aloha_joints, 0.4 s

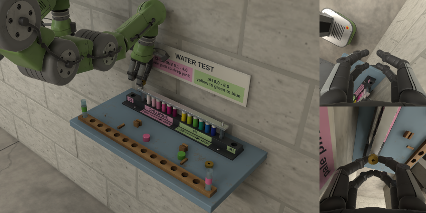R joints -14 39 23 35 150 121 -46, 627 -4 110, -7 19 -98, -94 -34 0, 18, tips 18 -15 147, 18 18 147, -18 7 143, -18 -4 143. L joints 6 -9 69 55 115 154 -41, 510 243 155, 0 0 -100, 87 50 0, 16, tips 18 16 146, 18 -16 147, -18 -16 147, -18 16 147. Torso joints 793. Base. Camera -230 -861 770, 63 56 -54, 66 -75 1
[0.104, -0.158, 1.210, 0.959, 2.001, 2.690, -0.719, 0.13, 0.018, 0.016, 0.146, 0.018, -0.016, 0.147, -0.018, -0.016, 0.147, -0.018, 0.016, 0.147, -0.250, 0.686, 0.410, 0.603, 2.622, 2.121, -0.799, 0.14, 0.018, -0.015, 0.147, 0.018, 0.018, 0.147, -0.018, 0.007, 0.143, -0.018, -0.004, 0.143, 0.793, 0.000, 0.000, 0.000]

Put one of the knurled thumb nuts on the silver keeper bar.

[0.105, -0.156, 1.209, 0.958, 2.001, 2.689, -0.720, 0.13, 0.018, 0.017, 0.147, 0.018, -0.016, 0.147, -0.018, -0.016, 0.147, -0.018, 0.017, 0.147, -0.258, 0.680, 0.379, 0.628, 2.630, 2.074, -0.653, 0.02, 0.018, 0.003, 0.138, 0.018, -0.010, 0.134, -0.018, -0.008, 0.135, -0.018, 0.010, 0.135, 0.793, 0.000, 0.000, 0.000]
